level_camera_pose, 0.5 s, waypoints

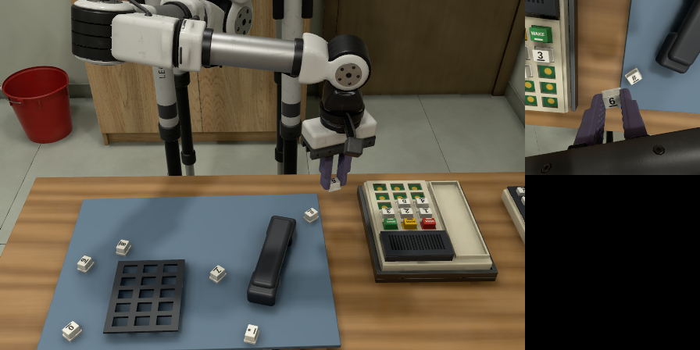R 119 629 742, -1 100 1, -94 -1 -34, 19. Base. Camera 725, 0 64 77, 100 0 0
R530657435499600501406499466019 B500500500

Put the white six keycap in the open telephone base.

R553662434500600501400500498015
